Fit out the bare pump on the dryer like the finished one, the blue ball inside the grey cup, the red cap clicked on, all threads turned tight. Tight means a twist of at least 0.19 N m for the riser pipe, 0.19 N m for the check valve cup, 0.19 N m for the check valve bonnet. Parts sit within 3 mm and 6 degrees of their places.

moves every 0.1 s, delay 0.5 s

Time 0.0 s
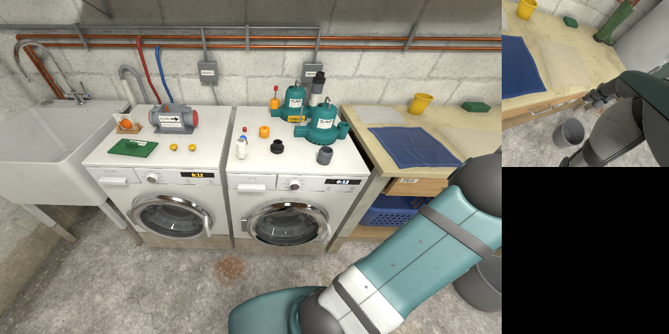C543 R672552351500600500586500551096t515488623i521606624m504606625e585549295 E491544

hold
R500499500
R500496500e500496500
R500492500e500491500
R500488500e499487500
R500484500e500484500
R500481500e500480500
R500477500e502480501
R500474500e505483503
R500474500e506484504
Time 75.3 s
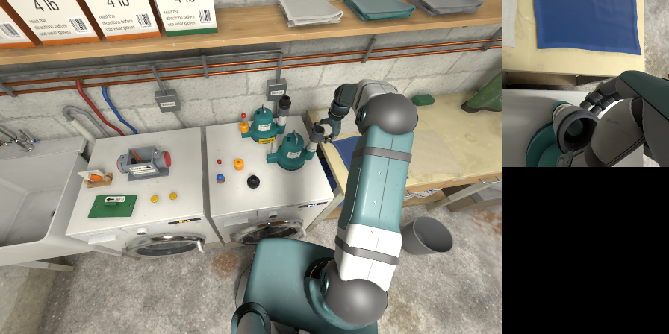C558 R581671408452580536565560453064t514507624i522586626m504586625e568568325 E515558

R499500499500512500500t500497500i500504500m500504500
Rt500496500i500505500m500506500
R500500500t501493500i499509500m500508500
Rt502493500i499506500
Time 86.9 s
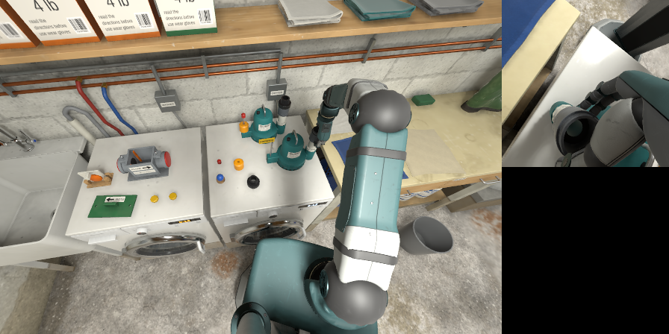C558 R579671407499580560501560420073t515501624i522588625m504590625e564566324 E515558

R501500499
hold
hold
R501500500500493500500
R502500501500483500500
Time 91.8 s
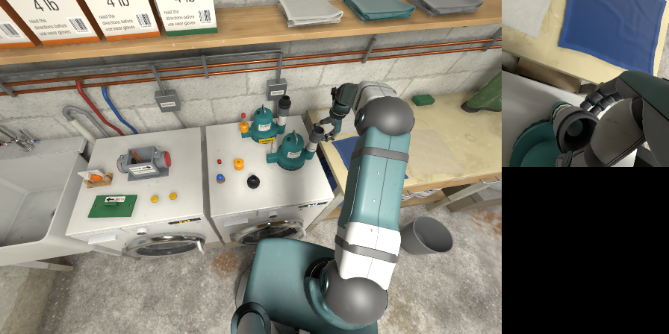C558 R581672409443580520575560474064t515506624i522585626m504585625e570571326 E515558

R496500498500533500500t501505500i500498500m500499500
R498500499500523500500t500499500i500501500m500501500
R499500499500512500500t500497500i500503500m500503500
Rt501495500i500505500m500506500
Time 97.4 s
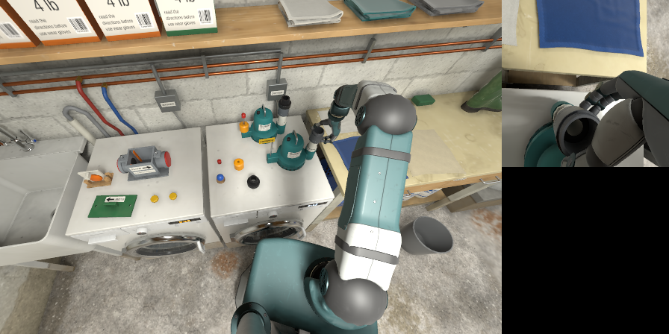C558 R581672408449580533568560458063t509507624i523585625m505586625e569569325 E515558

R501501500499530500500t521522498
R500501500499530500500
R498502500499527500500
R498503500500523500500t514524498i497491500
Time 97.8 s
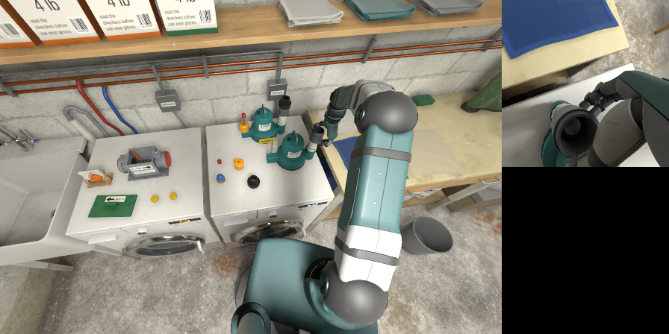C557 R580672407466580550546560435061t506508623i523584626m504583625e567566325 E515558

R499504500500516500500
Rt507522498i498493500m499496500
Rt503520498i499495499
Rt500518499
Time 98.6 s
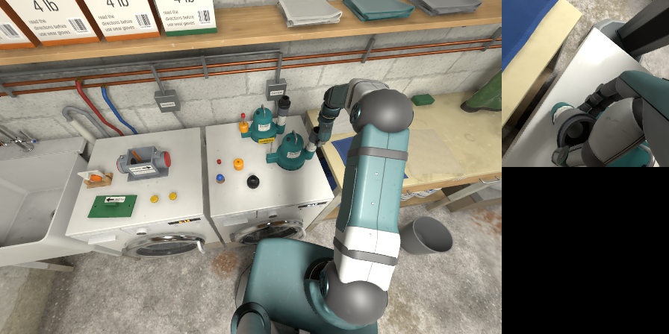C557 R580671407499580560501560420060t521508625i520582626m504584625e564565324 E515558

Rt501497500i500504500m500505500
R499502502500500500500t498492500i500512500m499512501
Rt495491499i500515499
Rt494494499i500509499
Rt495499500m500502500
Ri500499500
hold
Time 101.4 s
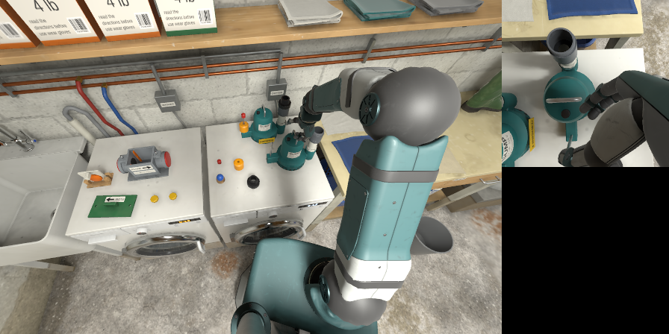C558 R543652394447568551569569479053t516513625i521580625m504582625e551542302 E515558

R446523485514462488500
R446525484515462487500
R446525484515462487500
R446527483516463487500
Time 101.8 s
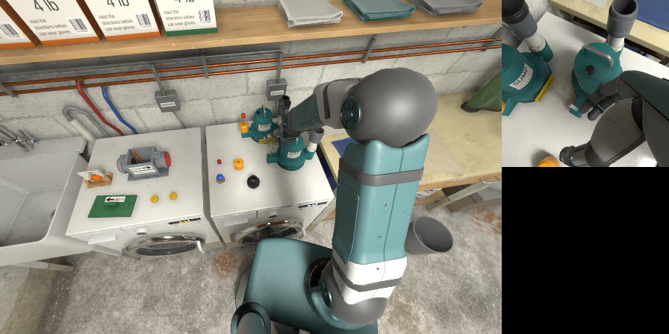C558 R521660387434570528575557533052t515514624i521581625m504581625e545542301 E515558

R447528483517465488500
R448531483515469489500
R451533484513474491500
R457535486509480494500
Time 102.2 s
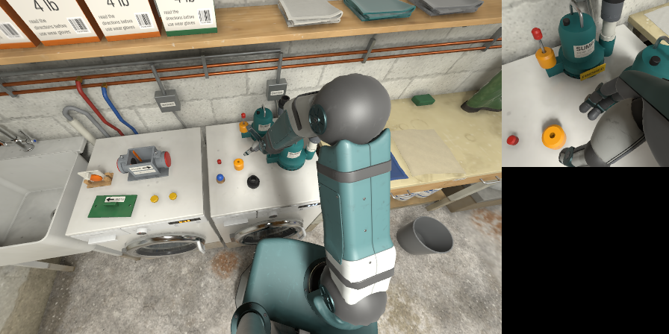C558 R499670380439579506551533579053t515513625i521581625m504581625e535546305 E515558

R465533488505487497500
R476526492502493500500
R486518495
R494509498
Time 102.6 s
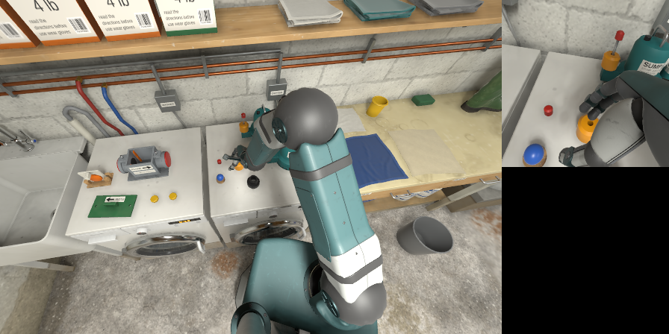C558 R479683372453588499510507599053t515513625i521581625m504581625e523555310 E515558

R498503499500500500500
hold
hold
R499503502
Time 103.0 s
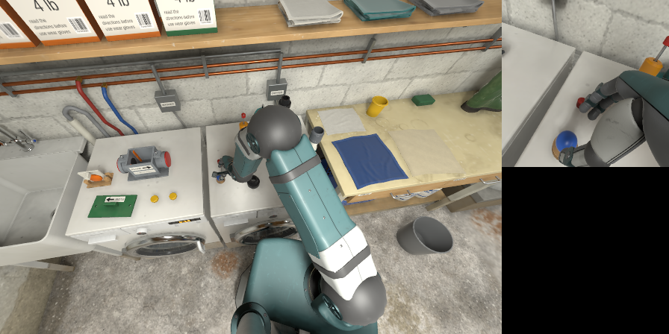C558 R466695368457590497493500600053t515513625i521581625m504581625e513566314 E515558

R498507504
R497515505
R497520506
R498522504
R499519503
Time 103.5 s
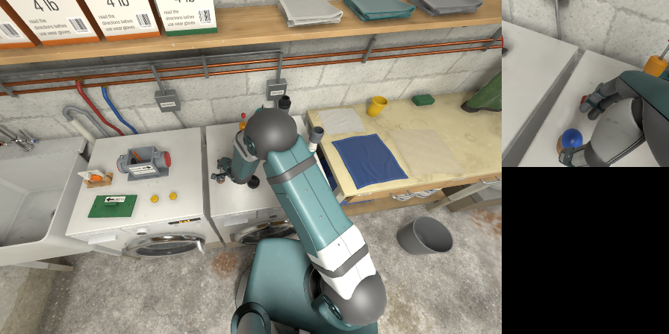C558 R465696368457590497493500600053t515513625i521581625m504581625e511568314 E515558

R500513501
R500507500
R500503500
hold
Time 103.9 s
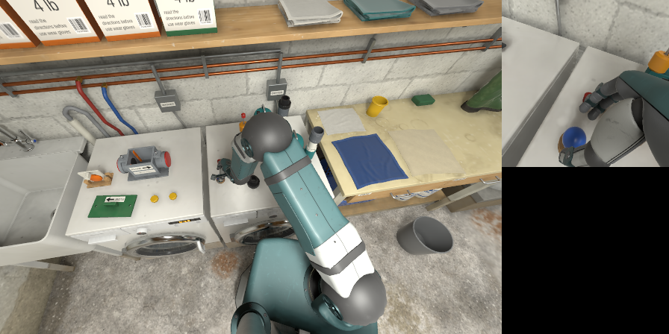C558 R464703370457590497493500600053t515513625i521581625m504581625e509576318 E515558

hold
Rt500512500i500488500m500488500
hold
Rt500512500i500488500m500488500
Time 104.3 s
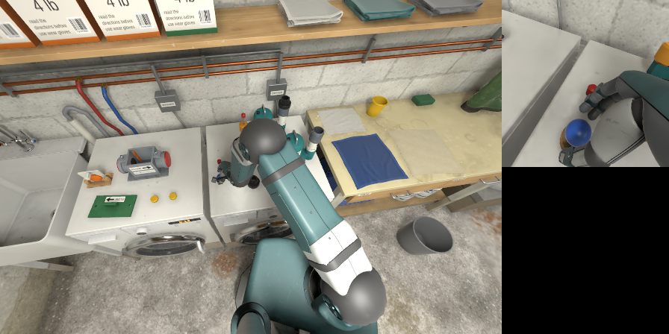C558 R464708370457590497493500600053t515513625i521581625m504581625e508579319 E515558

Rt500500499i500499500m501500500
Rt500503499i500498500m500499500
Rt500507498i500496499m500498499
Rt500510498i500493499m500496499
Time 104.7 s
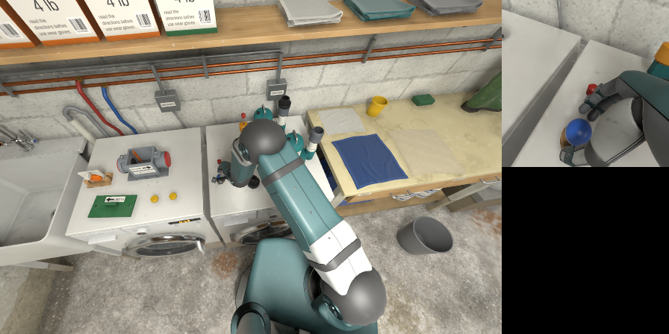C558 R464708370457590497493500600042t515518625i521575625m504575625e508579319 E515558

Rm500496499
Rt500505499i499497499
hold
hold
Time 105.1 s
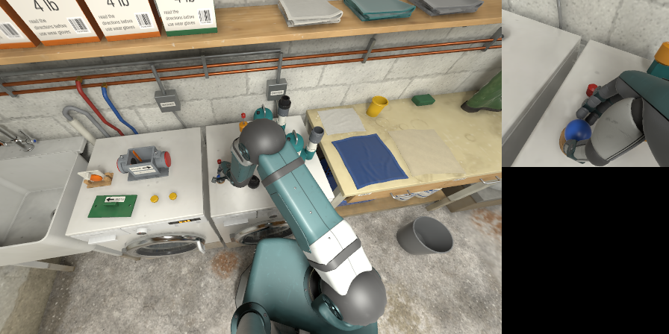C558 R464708370457590497493500600031t516524624i521569625m504570625e508579319 E515558

R501495500
R502488500
R506477502500501500500
R512468503500503500500
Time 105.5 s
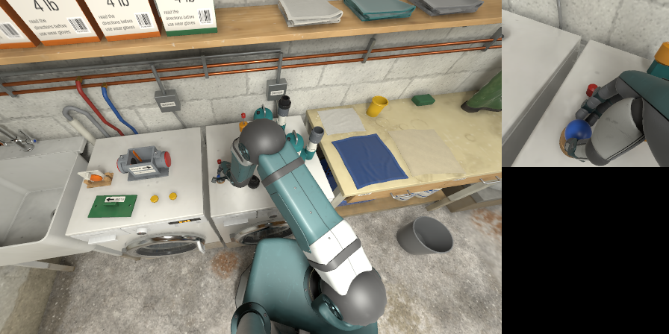C558 R464708370457590497493500600028t515525624i521567625m504569625e508579319 E515558

R521461507500504500500
R530460509500506500500
R537462512500508500500
R542466513499509500500t500507499i500497500
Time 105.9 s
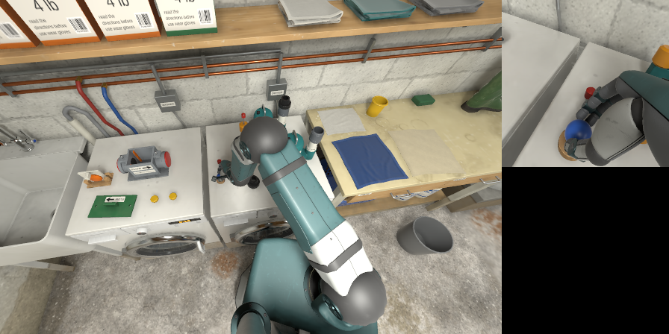C558 R464705370457590497493500600028t515525624i521567625m504569625e509577318 E515558

R546469514499509500500t501508498i500496499
R548471515500510499500t501509498i500495499
R549474516500510500500m500496499
R550476516500511500500t500509498i500495499
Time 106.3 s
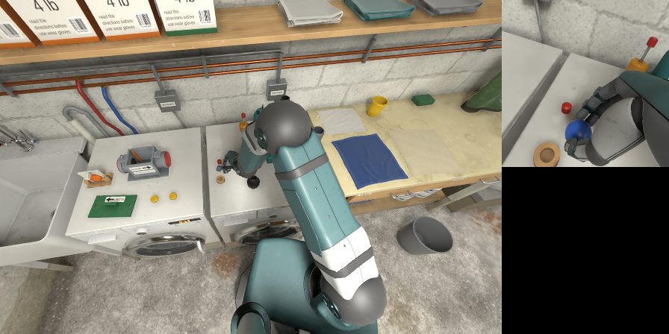C558 R474689374456590501501500600028t515525624i521567625m504569625e516564314 E515558

R551477516500511500500
R552478516500511499500
R553479516500511499500
R553481517500511499500
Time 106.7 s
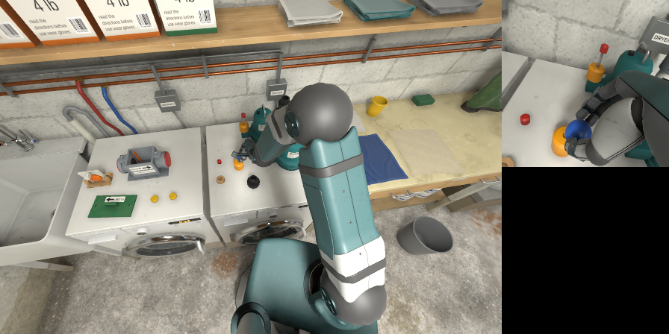C558 R493676380457590506515500599028t516526624i521567625m504569625e528553310 E515558

R554482517500511500500
R554483516500511500500
R554484516500511500500t500508499
R554486517500510499500t500509499
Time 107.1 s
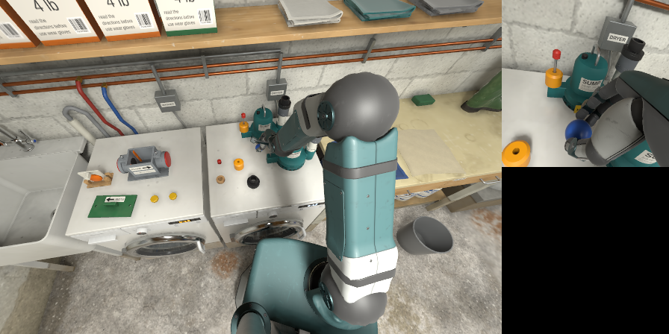C558 R514666387458590513530500595027t515526624i521567625m504569625e539547307 E515558

R556488517500510499500
R556489517500511500500t501510498i500494499m501495499
R556492516500511500500t501509498i500495499
R555496516500510500500t501510498
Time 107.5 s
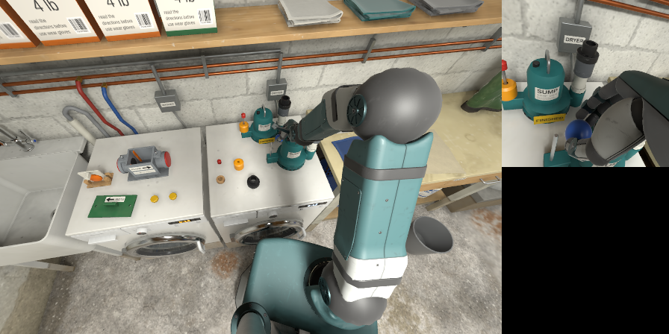C558 R535659394461590519545500589027t515526624i521567625m504569625e548543304 E515558

R549502515501508499500
R542507512501507499500
R530509508500505500500
R518508504500503500500t500507498i499497499m500496499
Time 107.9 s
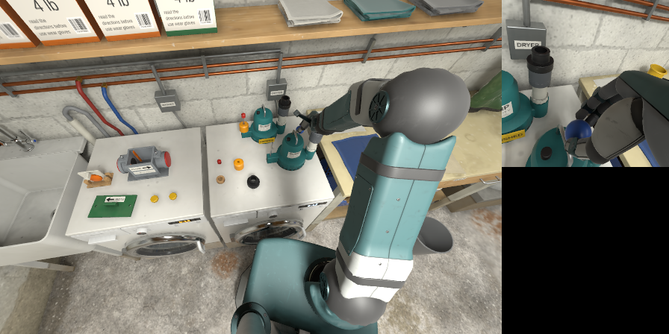C558 R558654402464590525558501581027t515526624i521567625m504569625e556543304 E515558

R509505501
hold
hold
hold
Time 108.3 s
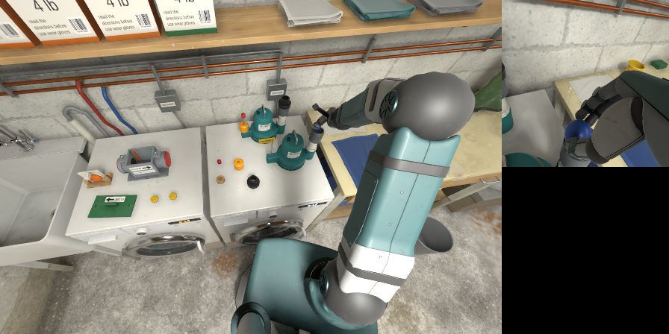C558 R576655408468590529567500574027t515526624i521567625m504569626e563547307 E515558

R500501500
R499503501
R499507501
R500509500
R500507500
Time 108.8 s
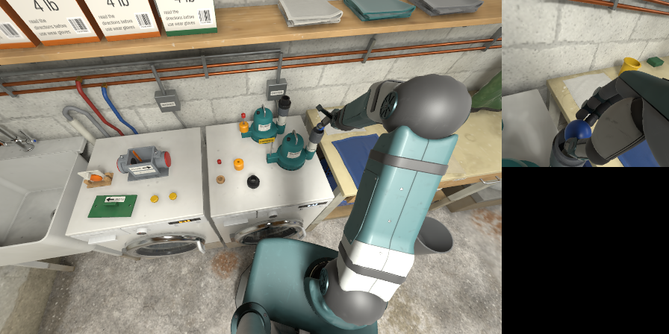C558 R580657408468590530568500573028t515525624i521567625m504569626e565549309 E515558

R500505500t500505499i500497500m500497499
Rt500502500i500499500m500499500
Rt500499500i500501500m500501500
Rt500497500i500503500m500503500
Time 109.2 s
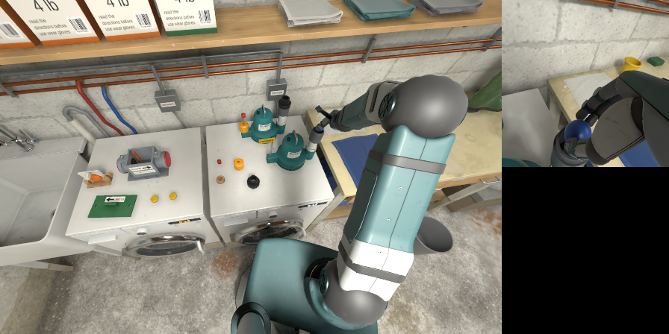C558 R579659409468590530568500573028t515525624i521567625m504569626e565550310 E515558

Rt500495500i500505500m500505500
Rt500494500i500507500m500506500
hold
hold
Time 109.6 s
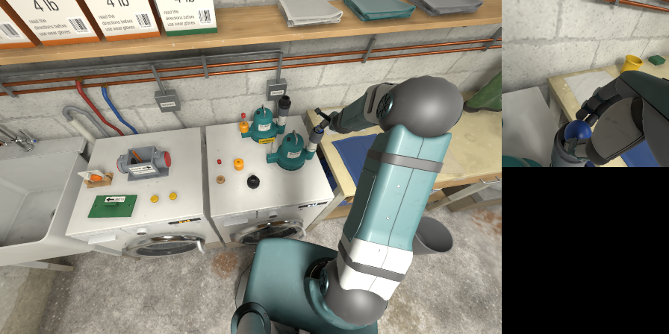C558 R579661409468590530568500573029t515524624i521567625m504570626e565551311 E515558

hold
Ri500501500
hold
hold
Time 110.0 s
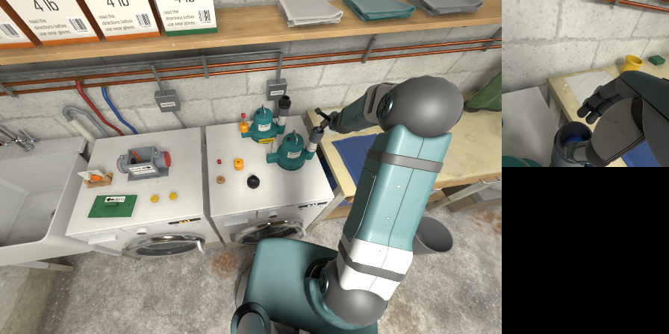C558 R579661409468590530568500573039t515520624i521573625m504575626e565551311 E515558

R499495499
R496488497500499500500t500494500i500506500m500505499
R488481492500498500500t500482500i500518500m500517499
R478479487500496499500t500480500i500519500m500519500
R466482480499494499500i500514500
R457487474499492499500
R451495471499491499500
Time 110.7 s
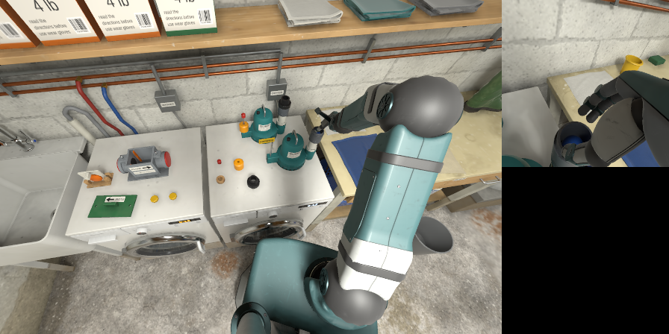C558 R579660409468590530568500573043t515518624i521576625m504576626e565550311 E515558

R448502470499490500500
R447508471499489500500
R448511471499489499500
R448515471499488499500
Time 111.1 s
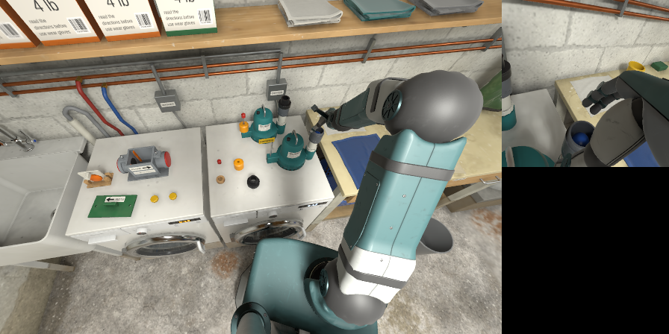C558 R571653403467590528564500577080t515499625i521595626m504594626e561544304 E515558

R449518471499488500500
R450523472499488500500
R452527473499488500500
R455532475500488500500
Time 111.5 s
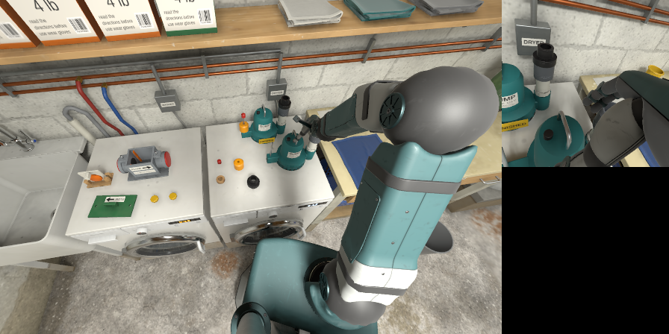C558 R551652390465591522553500585084t515497624i521597626m504596626e554538297 E515558

R458537476500489500500
R463542479499490500500
R469546482499491500500
R477546487500494500500
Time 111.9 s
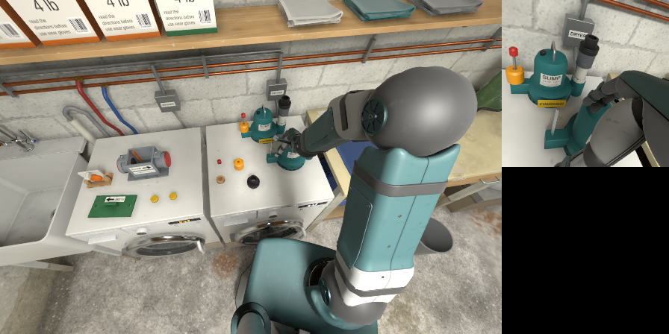C558 R530660378463592515537500593084t515497624i521597626m504596626e547538296 E515558

R483544490500496500500
R490534494500497500500
R495522497
R498510499
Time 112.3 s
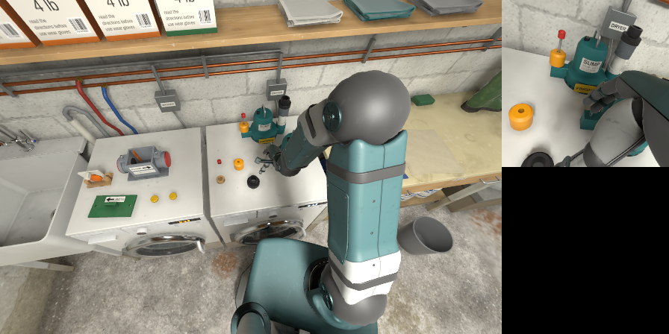C558 R512678367462592508520500598084t515497624i521597626m504596626e536549309 E515558

hold
hold
hold
R500504503
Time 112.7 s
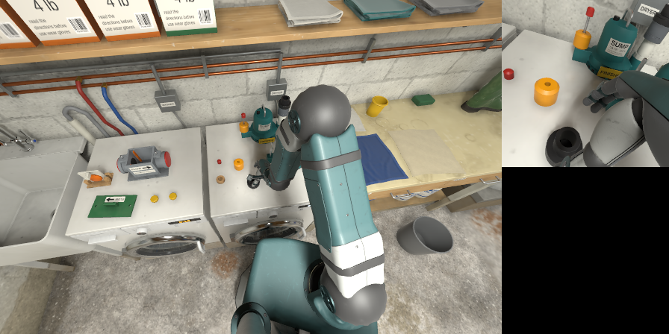C558 R506694363462592505514500599084t515497624i521597626m504596626e530561318 E515558

R499510505
R498520507
R497528507
R499531505
R500528502
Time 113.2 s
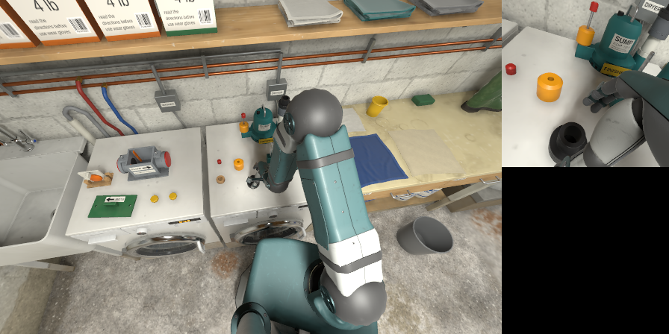C558 R506696363462592505514500599084t515497624i521597626m504596626e529562319 E515558

R501519500
R501510499
R500504500
hold
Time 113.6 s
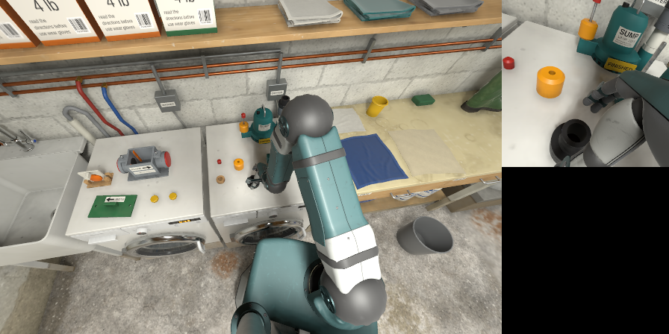C558 R505703366462592505514500599084t515497624i521597626m504596626e528569323 E515558

hold
Rt500506500i500495500m500495500
Rt500512500i500489500m500489500
Rt500512500i500489500m500488500
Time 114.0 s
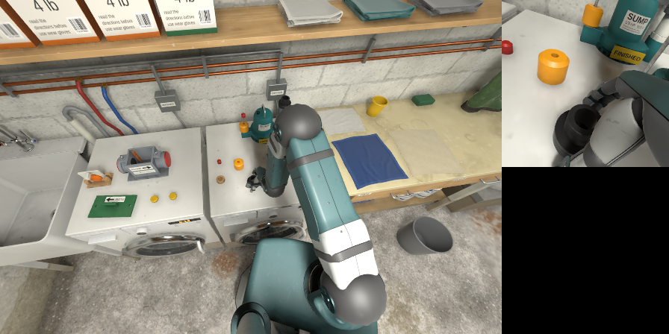C558 R505712366462592505514500599084t515497624i521597626m504596626e527577327 E515558

Rt500512500i500490500m500488500
Rt500502500i500499500m500499500
Rt500510499i500495499m500497499
Rt501520498i500489499m500494499
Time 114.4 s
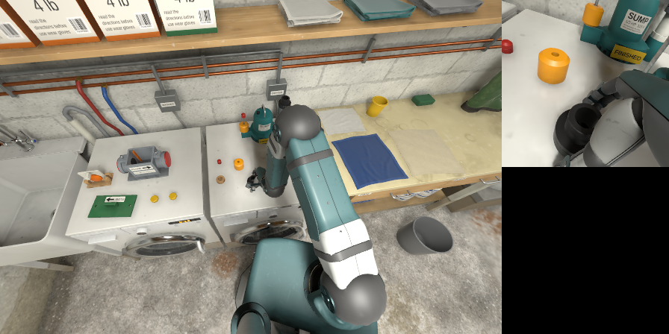C558 R505712366462592505514500599074t515502624i521591626m504591626e526577327 E515558

Rt502526496i500484498m500491498
Rm500490498
Rt501525495i499483498m501487498
Rt501523496i499485498
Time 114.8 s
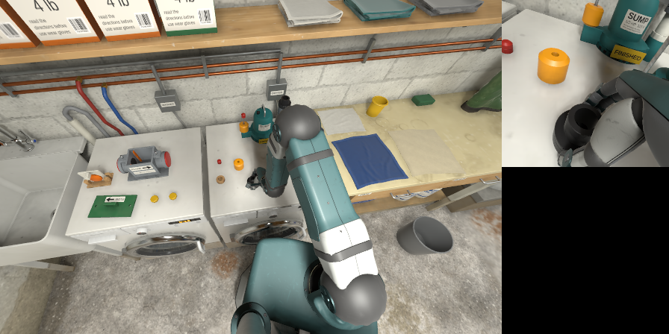C558 R505712366462592505514500599058t515511624i521584626m504584626e527577327 E515558

Rt501522496i499486498m501489498
Rt500521497i500488499
R501499500t500518497i500490499m500491498
R501494500t500517498m500492499
